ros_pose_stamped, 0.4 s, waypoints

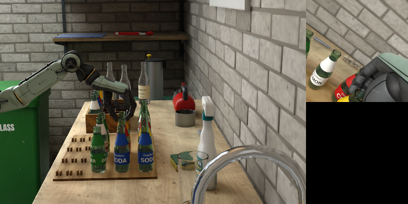R 255 -585 1048, 5 -18 -98, 28 -94 19, 20, tips 19 34 149, 31 72 150, 8 73 150, -13 48 79. Base. Camera -1303 -1178 1466, 93 29 -22, 29 -96 -1
pose: {position: {x: 0.2554, y: -0.5845, z: 1.0480}, orientation: {x: 0.985, y: 0.144, z: 0.014, w: 0.095}}
gripper: {position: 0.0201}
thumb: {thumb_x: 0.0194, thumb_y: 0.0336, thumb_z: 0.1486}
index: {index_x: 0.0310, index_y: 0.0725, index_z: 0.1502}
middle: {middle_x: 0.0081, middle_y: 0.0732, middle_z: 0.1501}
ring: {ring_x: -0.0133, ring_y: 0.0482, ring_z: 0.0794}
base: {forward: 0.0000, left: 0.0000, turn_left: 0.000}

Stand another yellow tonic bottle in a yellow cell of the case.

pose: {position: {x: 0.2554, y: -0.5844, z: 1.0479}, orientation: {x: 0.985, y: 0.144, z: 0.014, w: 0.095}}
gripper: {position: 0.0021}
thumb: {thumb_x: 0.0213, thumb_y: 0.0514, thumb_z: 0.1436}
index: {index_x: 0.0290, index_y: 0.0646, index_z: 0.1473}
middle: {middle_x: 0.0081, middle_y: 0.0655, middle_z: 0.1460}
ring: {ring_x: -0.0133, ring_y: 0.0483, ring_z: 0.0752}
